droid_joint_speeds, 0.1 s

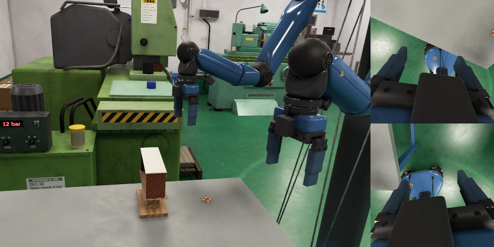R joints 1 24 86 0 -111 -1, 574 -228 1024, 0 0 -100, 0 -100 0, 94. L joints 6 28 86 0 -114 -6, 585 269 1058, 0 0 -100, 0 -100 0, 94. Torso joints 821. Camera 1055 667 1322, -45 -84 -30, -89 46 5

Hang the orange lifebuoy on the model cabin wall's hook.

[0.00, -0.03, 0.03, 0.00, 0.01, 0.00, 0.00, 0.00, 0.00, -0.01, 0.00, 0.01, 0.00, 0.00, -0.089]
